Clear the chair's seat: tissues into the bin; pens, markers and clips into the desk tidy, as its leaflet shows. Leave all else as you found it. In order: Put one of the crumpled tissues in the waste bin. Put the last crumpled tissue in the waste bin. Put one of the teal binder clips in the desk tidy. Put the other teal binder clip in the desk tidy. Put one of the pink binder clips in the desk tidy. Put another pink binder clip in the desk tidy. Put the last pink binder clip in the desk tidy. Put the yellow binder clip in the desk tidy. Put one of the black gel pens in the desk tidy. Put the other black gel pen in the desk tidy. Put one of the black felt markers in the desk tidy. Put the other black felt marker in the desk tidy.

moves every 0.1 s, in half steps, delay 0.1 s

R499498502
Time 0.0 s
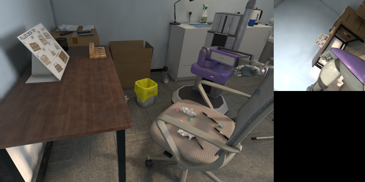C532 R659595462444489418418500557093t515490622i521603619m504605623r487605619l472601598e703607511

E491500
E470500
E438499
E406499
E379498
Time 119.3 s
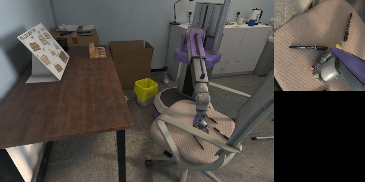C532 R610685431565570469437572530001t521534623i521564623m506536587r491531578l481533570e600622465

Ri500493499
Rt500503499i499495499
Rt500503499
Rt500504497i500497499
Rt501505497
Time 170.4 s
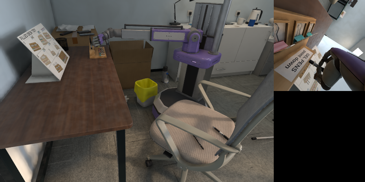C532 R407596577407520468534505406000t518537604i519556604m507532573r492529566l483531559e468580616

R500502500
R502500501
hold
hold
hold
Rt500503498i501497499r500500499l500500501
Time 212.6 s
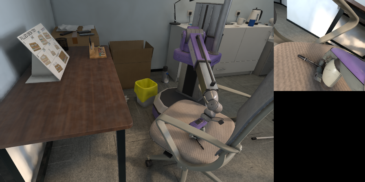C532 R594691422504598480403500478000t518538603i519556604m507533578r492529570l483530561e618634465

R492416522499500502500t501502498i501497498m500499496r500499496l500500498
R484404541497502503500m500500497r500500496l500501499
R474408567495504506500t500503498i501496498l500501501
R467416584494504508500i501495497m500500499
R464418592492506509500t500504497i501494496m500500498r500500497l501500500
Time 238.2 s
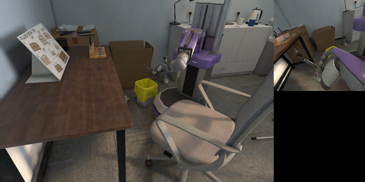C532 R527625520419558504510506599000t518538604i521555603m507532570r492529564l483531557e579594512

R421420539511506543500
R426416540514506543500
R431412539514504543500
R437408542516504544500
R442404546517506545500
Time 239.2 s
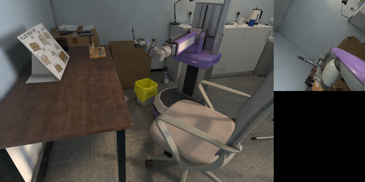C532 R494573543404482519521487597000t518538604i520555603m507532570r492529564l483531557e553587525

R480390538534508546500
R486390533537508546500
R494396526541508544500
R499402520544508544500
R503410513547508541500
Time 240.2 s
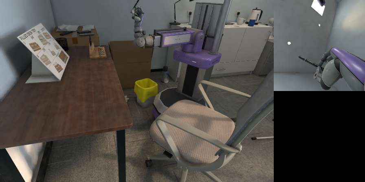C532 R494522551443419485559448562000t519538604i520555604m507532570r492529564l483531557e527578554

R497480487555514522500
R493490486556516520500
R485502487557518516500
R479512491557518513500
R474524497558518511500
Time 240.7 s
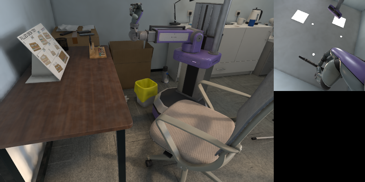C532 R493519546453426452575438522000t519538604i520555604m507532570r492529564l483531557e518574572

R469532500558520509500
R462540508556522504500t501510493
R458548517557524503500
R454556527557526500500
R451560538555526499500i501494497
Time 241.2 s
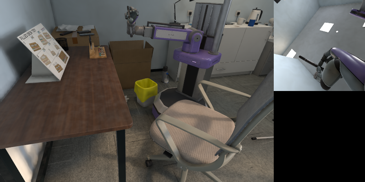C532 R484529547446451432579443479000t519538604i520555603m507532570r492529564l483531557e513569592

R449564549554526498500
R449566559553528495500
R450568570552530493500
R454566578550530492500
R453564586547528490500t499506498i500493495
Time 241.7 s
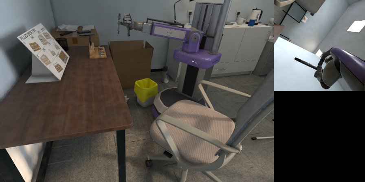C532 R469550563425490434564465432000t520542601i521553603m507532570r492529564l483531557e512565612

R453558588544528490500
R459540572532522493500
R478516533514510496500t500506497
Ri502493495
R501498498
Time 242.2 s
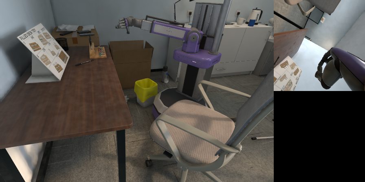C532 R459562580415511448550483415000t518542602i520552603m507532570r492529564l483531557e511561625

R500498500t500503499i501495497m501500499r500500497l500500498
R500500500t500499500i501499498m501500500r500500498l501500500
Rm500500503r499501500l500500502
R491506492501500496500t500498500i500501499r499500502
R474516484503500490500t500493502i499508502m499502509r499500503l500500507
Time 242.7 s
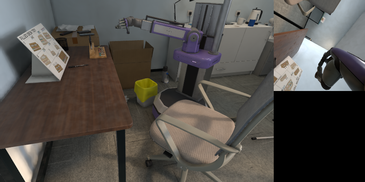C532 R459562580415512449549483415000t518541603i520553602m507532571r492529564l483531557e511561625

R459528474508502484500t500488502i498513503m500502509r500501507l500501508
R447536467511502478500t500489501i498513503m500503509r500501506l500502511
R442540460510504475500m500503508
R441542459512504476500i499503500m499502506r500501503
R442542457512506476500r500501503l501501504
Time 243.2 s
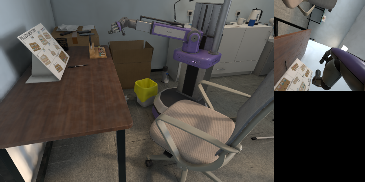C532 R445572572418531452544481412009t518528604i518568605m507536584r492530573l481532568e499561618

R442542455512506476500i500499500r499501503l501501502
R443542453513508477500r499501503
R444540452514508480500
R444540449514508480500r500500501l501500501
R444540449514510480500
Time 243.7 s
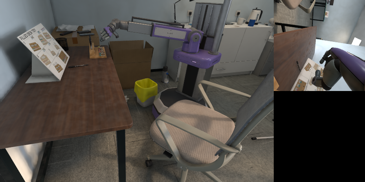C532 R429585559424553462535483408009t518528604i518567605m506536586r491532578l482533570e482562605

R446538446512510482500
R448536444513510485500
R447536441514510486500
R449534440513512487500
R451534437512512489500
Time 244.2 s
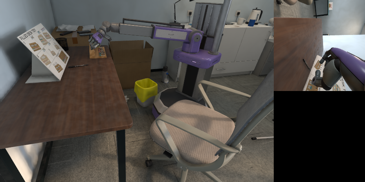C532 R414597544432569476524490403009t518528604i518567605m506536586r491532579l482532571e465564588

R452532435512512489500
R455530435512512492500
R458528437511510493500
R471532453507508498500
R486538476503504500500
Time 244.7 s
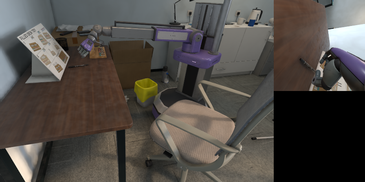C532 R402606528436577490514499401009t518528604i518567605m506536586r491532579l482532571e452567567

R497528495
R502510501500500500500
hold
R503496500
hold
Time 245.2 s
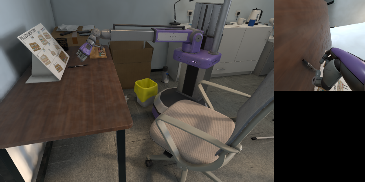C532 R401611526436577492513500401009t518528604i518567605m506536586r491532579l482532571e451571563

hold
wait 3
R506516505499492504500
R508536506499484507500
R506542505501488506500
R503536503500494503500
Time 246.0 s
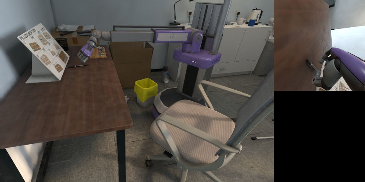C532 R401615526435575488518500402009t518528604i518567605m506536586r491532579l482532571e451575565

R503522503
hold
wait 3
R500500500
hold
hold
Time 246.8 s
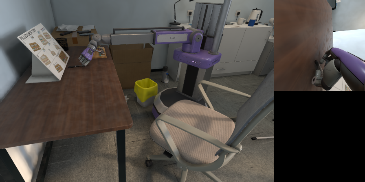C532 R402621527434574486521500402009t518528604i518567605m506536586r491532579l482532571e450580566

R502500501
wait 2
Rt500504500i500497500
Rt500505500i501495499
hold
Ri501495499
Rt500502500i501495499
hold
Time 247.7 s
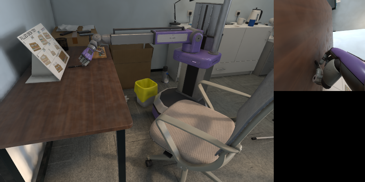C532 R402621527434574486521500402002t518533604i518563604m506536586r491532579l482532571e450580566

Rt500502500i501496500
Rt500503500i500496500
Rt500503500i500496499
Rt500503500i501495499
Rt500500499i500499499
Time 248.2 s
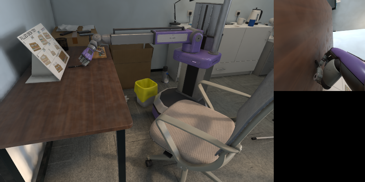C532 R402621527434574486521500402000t517537604i519558604m506536586r491532579l482532571e451580566

Rt500501498i500497498m500500499r500499498l501500499
R499502502t501503497i501496497m501498496r500499496l501499496
Rr500499496l502499496
R502500501t501504498i501495498m500498496r500499496l502499496
Rt500503499m500498496r500499496l502500496
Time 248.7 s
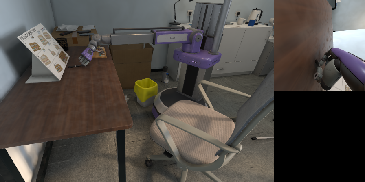C532 R401621527434574486521500402000t518538603i520557603m507534583r491531575l483531567e450580566

Rm500499496r500499496l501499496
Rm500499496r500499496l501499496
Rm500499496r500499496l501499496
Rm500499496r500499496
Rm500499496r500499496l500500498
R510500500500502500500m500499496r500499496
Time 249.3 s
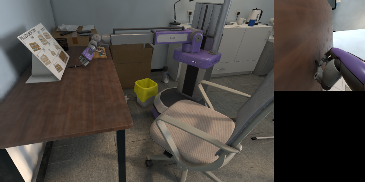C532 R402621527434574486521500402000t518538603i519557603m507532575r492529569l484530559e450580566

R527498502500508500500
R543496504500512500500m500500497r500500497l500501499
R553496505500514500500
R554496503500514500500
R556496502500514500500t501504498i501495498m500501499r500501497
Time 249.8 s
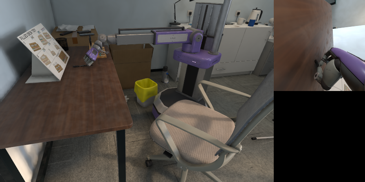C532 R411621528434575492512500401000t518538603i519556603m507532571r492528566l483531557e461580565

R554496503500514500500
R554496503500514500500
R554498503500514500500
R554498503500514500500
R553498505500516500500
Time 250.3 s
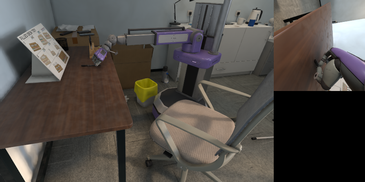C532 R425620529433574501499500400000t518538604i520555603m507533570r492529564l483531557e479580563

R553500505500516500500
R554500503500514500500
R554500503502514501500t501506497l501500500
R550502505502514501500
R546502504500512500500
